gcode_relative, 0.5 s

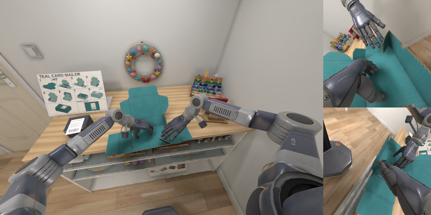R 473 -181 878, 0 -20 -98, -2 98 -20, 29, tips 55 104 74, 27 143 98, 4 153 102, -17 145 97, -40 123 85. L 529 31 838, 1 -2 -100, -19 98 -2, 66, tips 15 -6 124, 21 -87 125, 4 -87 125, -13 -88 122, -27 -87 110. Base. Camera 115 -15 1431, 73 -11 -67, -15 -99 0

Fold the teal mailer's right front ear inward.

T1 G91 G1 X-12.2 Y9.8 Z-3.0 A-1.9 B-0.3 C2.8 S29.1
T2 G91 G1 X0.0 Y0.0 Z0.0 A0.0 B0.0 C0.0 S68.5
